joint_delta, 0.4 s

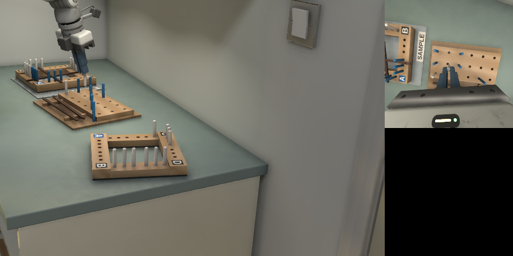R joints -37 47 63 -6 56 23, 656 428 911, 25 8 -96, 29 -96 0, 6. Torso joints 396. Base. Camera 107 -962 1303, 53 77 -36, 83 -55 5

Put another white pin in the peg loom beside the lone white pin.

R558413607507476456494 B500500500
